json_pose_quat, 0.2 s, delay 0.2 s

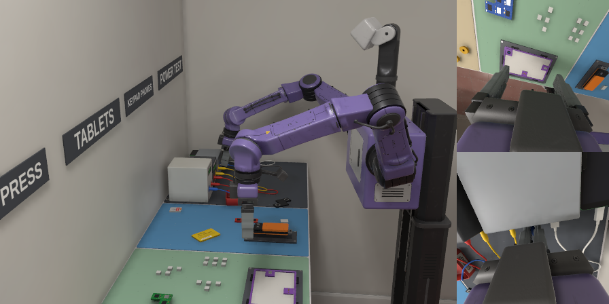R 583 -455 55, 21 -2 -98, -9 -100 0, 10. L 476 421 199, 0 0 -100, 0 -100 0, 94. Base. Camera 462 1659 814, 5 -95 -32, -100 -4 -2
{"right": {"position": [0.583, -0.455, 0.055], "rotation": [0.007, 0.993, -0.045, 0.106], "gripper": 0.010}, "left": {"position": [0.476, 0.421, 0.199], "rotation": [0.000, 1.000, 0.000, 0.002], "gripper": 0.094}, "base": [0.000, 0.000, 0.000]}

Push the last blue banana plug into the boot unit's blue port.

{"right": {"position": [0.592, -0.456, 0.055], "rotation": [0.008, 0.992, -0.047, 0.118], "gripper": 0.000}, "left": {"position": [0.479, 0.422, 0.198], "rotation": [0.000, 1.000, 0.000, 0.000]}}
